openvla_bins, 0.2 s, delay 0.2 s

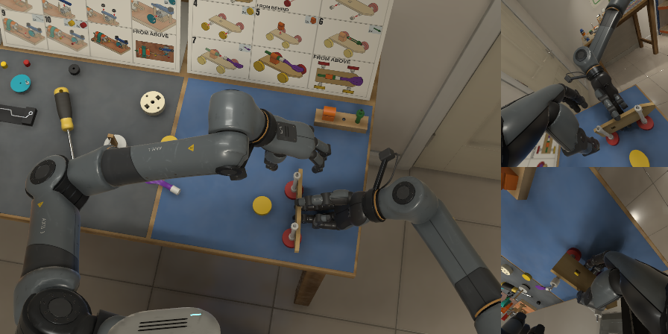R 103 74 1270, -100 -4 3, 1 37 93, 51, tips 16 36 123, 29 103 123, 6 103 124, -13 40 67. L 83 -5 1205, 5 36 93, -100 6 3, 64, tips 17 -8 123, 27 -87 125, 6 -90 124, -13 -40 66. Camera 1289, 0 -36 -93

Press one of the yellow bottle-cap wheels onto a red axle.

128 128 128 128 128 128 96 128 128 128 128 128 128 128 128 128 128 128 128 114 138 132 129 145 169 138 128 126 128 128 130 128 128 127 128 128 128 128
